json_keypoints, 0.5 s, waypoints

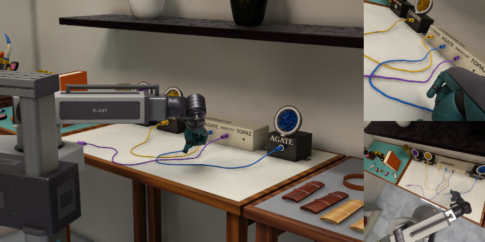R 407 -379 67, -2 22 -97, 99 12 0, 20, tips 16 20 106, 17 75 105, 6 37 87, -8 32 78, -18 32 70. Base. Camera -1416 -1140 674, 89 38 -24, 39 -92 -1
{"arm": {"points": [409.8, -406.0, 184.4, 387.1, -381.7, 67.3, 427.2, -376.9, 67.5], "thumb": [16.4, 20.5, 105.6], "index": [16.6, 75.3, 105.5], "middle": [5.8, 36.5, 86.5], "ring": [-8.3, 31.8, 78.0], "little": [-18.1, 32.5, 70.5]}, "base": [0.0, 0.0, 0.000]}

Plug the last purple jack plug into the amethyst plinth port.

{"arm": {"points": [410.3, -405.3, 184.4, 388.2, -381.1, 67.3, 427.0, -376.5, 67.4], "thumb": [16.6, 20.3, 104.8], "index": [16.7, 74.9, 105.4], "middle": [6.7, 35.9, 86.1], "ring": [-8.3, 31.7, 77.6], "little": [-18.1, 32.6, 70.4]}, "base": [22.4, 111.7, 0.000]}
